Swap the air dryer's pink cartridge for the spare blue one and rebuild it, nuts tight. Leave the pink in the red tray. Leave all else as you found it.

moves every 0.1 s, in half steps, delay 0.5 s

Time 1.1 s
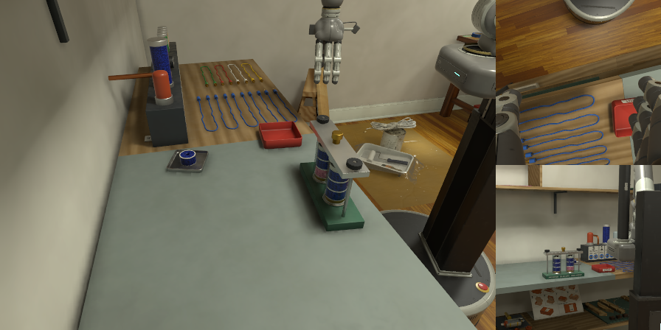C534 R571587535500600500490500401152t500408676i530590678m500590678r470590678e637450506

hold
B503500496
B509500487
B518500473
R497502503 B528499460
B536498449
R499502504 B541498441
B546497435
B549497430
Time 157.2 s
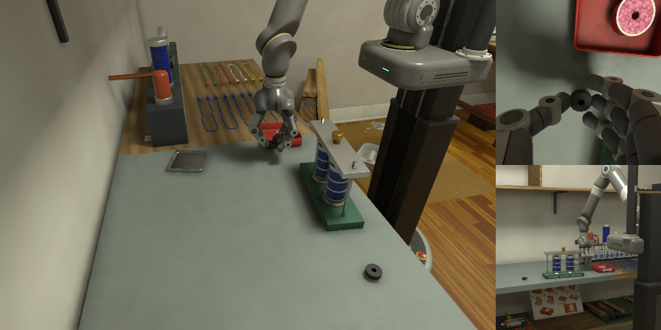C534 R521614458499600500599501517025t500478674i530517676m500527678r470518676e564463491

R574450443499486498500
R557466435499486498500t500507498i500499500m500488497r500499500
R537484445501490498500
R521498461499494498500
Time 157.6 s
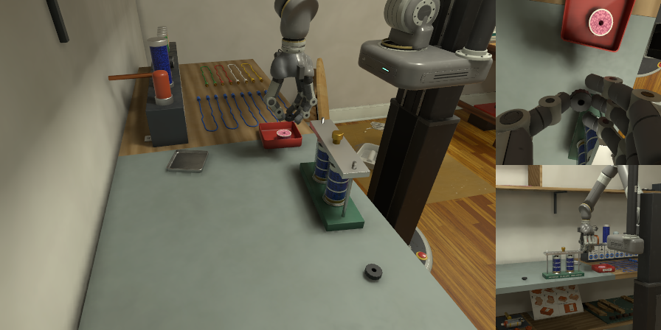C534 R533592457499600500596501529025t500478674i530517676m500527678r470518676e583449500

R511502478
hold
hold
hold
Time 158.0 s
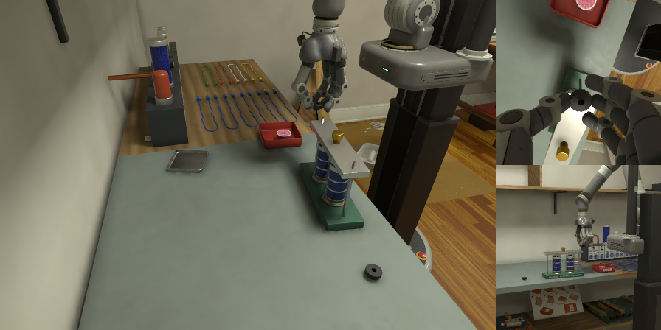C534 R549580446499600500591501540025t500478674i530517676m500527678r470517676e597443500

hold
R499504502
R499510502
R498512501
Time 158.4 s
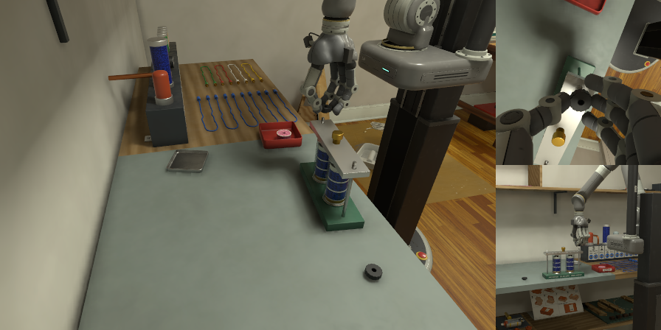C534 R552580441500600500590500543025t500478675i530516676m500527678r470517676e597444498

R498510501
R500510500
R500512500
R500512500t500507498m500487496
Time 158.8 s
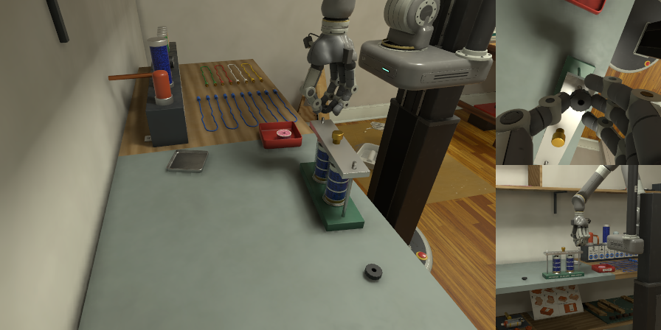C534 R552581441500600500590500543025t500478675i530516676m500527678r470517676e596444498

R498510501
R498510501
R500510500
R500510500
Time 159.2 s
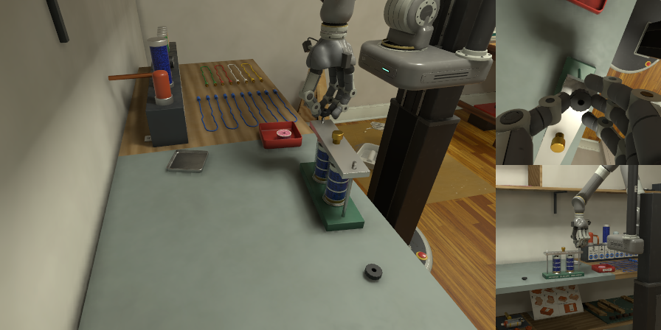C534 R551583441500600500590500543025t500478675i530516676m500527678r470517676e594445497

hold
hold
hold
R499500502500508500500
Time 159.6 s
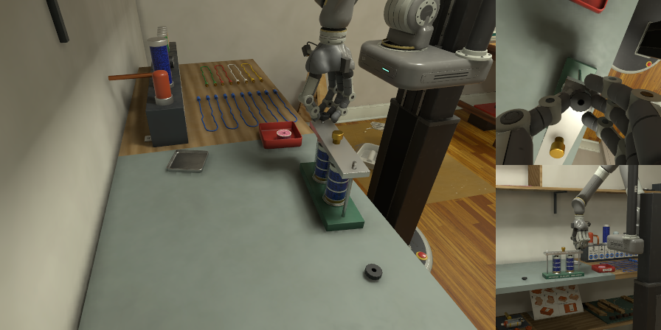C534 R551586441500600499590500543025t500478675i530516676m500527678r470517676e592446496

R501500502500518500500t500511496i500498499m500487496r500498499
R501500502500536500500t500512496m500486496
R501500502500558500500
R501500502500580500500t500512496
R502500501500596500500
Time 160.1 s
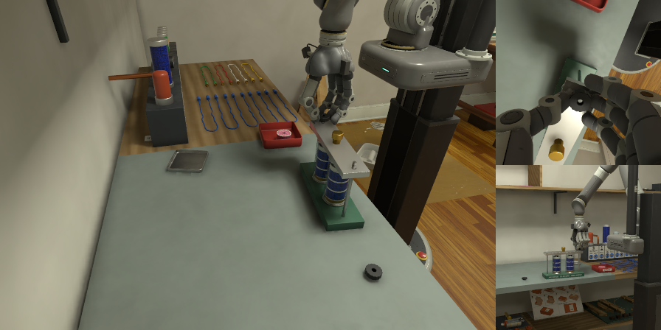C534 R551587441500600500590500543025t500477675i530516676m500526678r470517676e591446496

R502500501500602500500
R502500501500604500500
R504500499500604500500
R504500499502604499500
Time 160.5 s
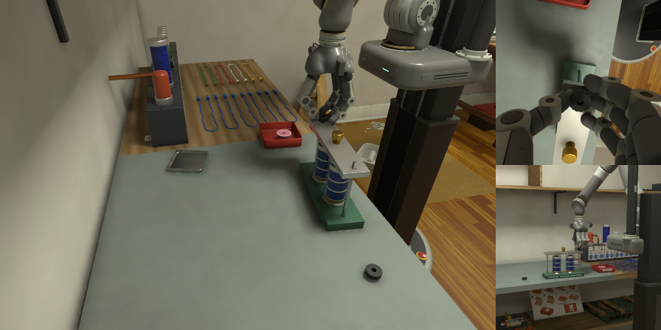C534 R551587441500600500599500516025t500478675i530515676m500526678r470515676e592446495

R501500498502606499500
R501500498501604502500
R501500498501604502500
R501500498500604500500
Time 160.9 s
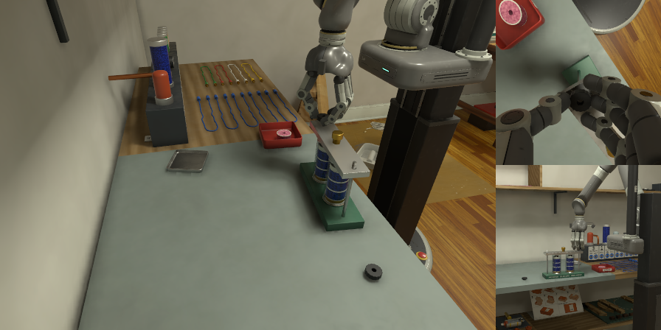C534 R551587441500600499582499443025t500478675i530515676m500526678r470515676e595445493

R499500496500604500500
R499500496500604500500
R499500496500604500500
R499500496500604500500
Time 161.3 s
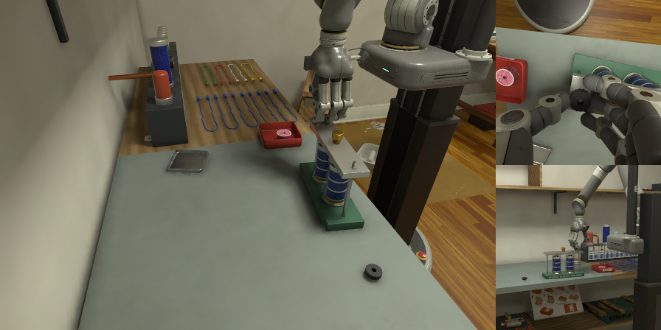C534 R552587441500600500516500401025t500477675i530515676m500526678r470515676e598445490

R497500497500604500500
R497500497500604500500e513502480
R495500497500604500500
R495500497500604500500
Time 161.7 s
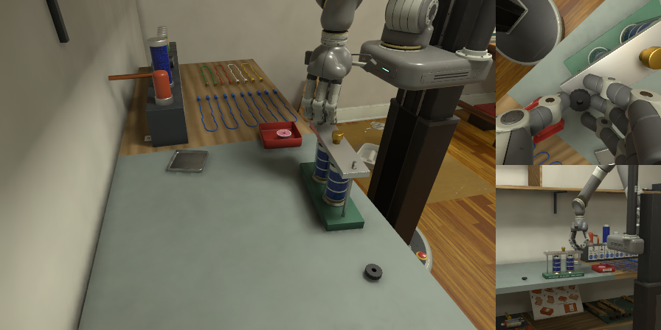C534 R552587441500600500441500420025t500477675i530515676m500526678r470515676e600445488

R495500497500604500500
R496500499500604500500
R494500500501604502500
R494500502500604500500
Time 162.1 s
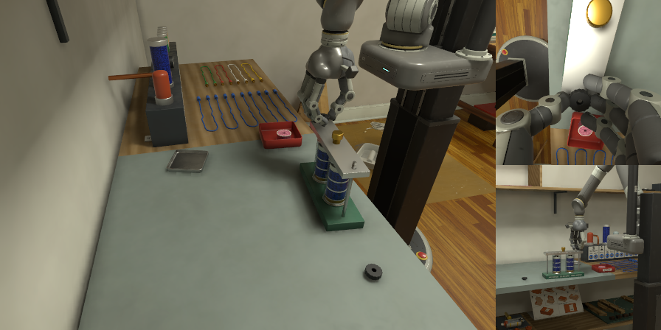C534 R552587441500600500401500487025t500477675i530515676m500526678r470515676e602445485

R494500502500604500500
R494502502500604500500
R497500503500606500500
R497500503500608500500
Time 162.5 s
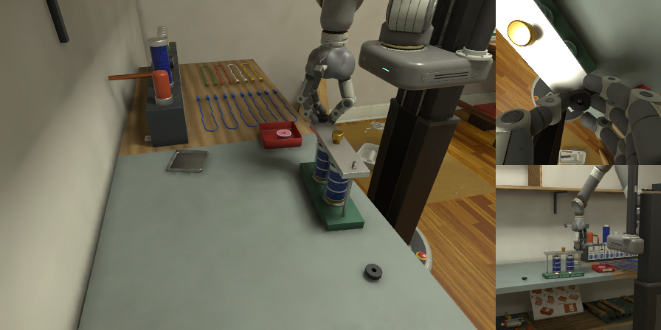C534 R552587440500600500421500562025t500477675i530515676m500526678r470515676e605445482

R497502503500608500500
R499500502500608500500
R499500502500580500500
R499500502500536500500
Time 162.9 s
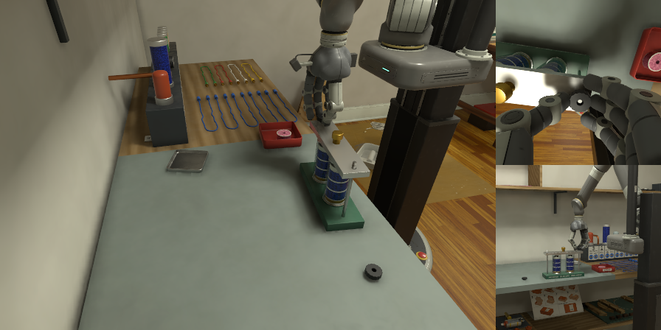C534 R552587440500600500490500599025t500477675i530515676m500526678r470515676e607446479

hold
hold
R501500502t500509497i500499500m500490497r500499500
R500500500500496500500t500503499i500499500m500497499
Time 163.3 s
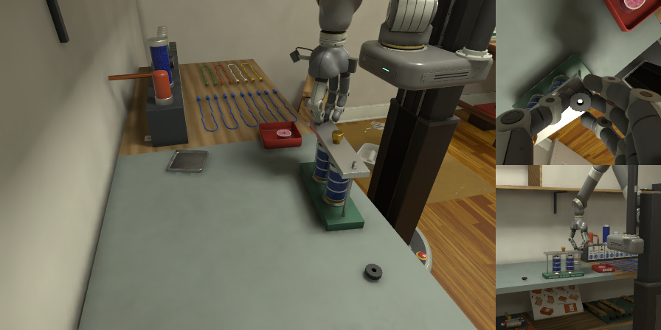C534 R551587440500600500566500575025t500477675i530515675m500526678r470515676e610447475

R502500499500486500500t500499500i500501500m500501500r500501500
R502500501500470500500t500498500i500503500m500502500r500503500
R502500501500436500500t500497500i500505500m500503500r500505500
R502500499500406500500t500495500i500507501m500504500r500507501
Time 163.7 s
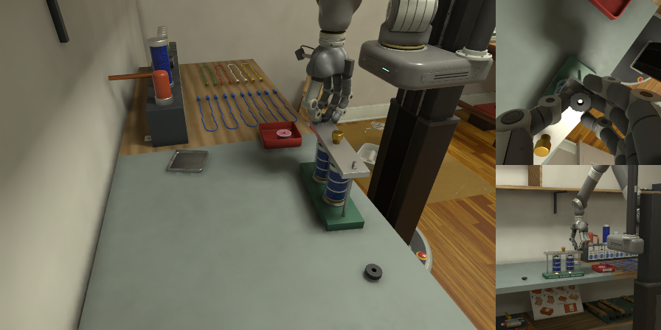C534 R551587441500600500578500563025t500477675i530515675m500526678r470515676e611447475

R502500499500394500500t500491500i500512502m500506500r500512502
R500500500500394500500t500492500i500511502m500503500r500511502
R500500500500394500500t500495500i500508501m500499500r500508501
R500500500500394500500i500505501m500499500r500504501
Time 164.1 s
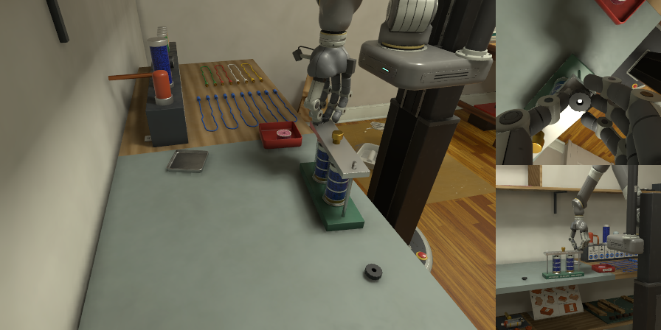C534 R551587441500600500565500576030t500475676i530516675m500528678r470516675e611447475

R500500500500394500500m500499500
R501500502498394501500r500502500
R501500502500394500500r500501500
R502498501500394500500
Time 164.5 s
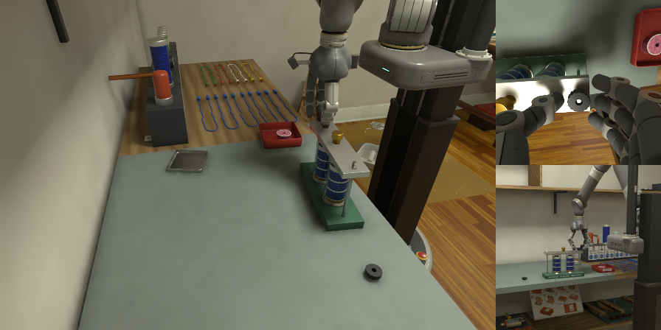C534 R552587441500600500490500600043t500467676i530528677m500533678r470528677e607446479

R500498500499394498500
R501500502499398498500
R501500502500400500500
R500500500500398500500
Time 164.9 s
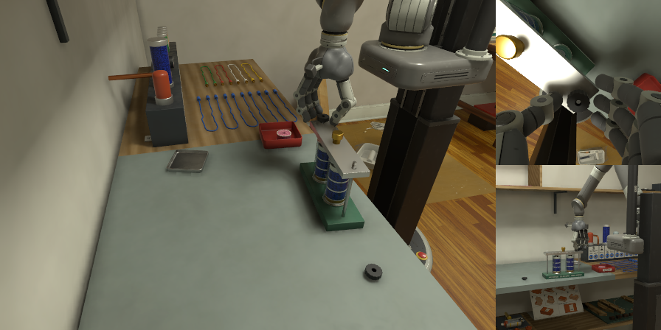C534 R552587441500600500421500561042t500466676i530531678m500532678r470531678e604445482

R500500500500398500500
R499500502500400500500
R499500502500400500500
R500500500500398500500
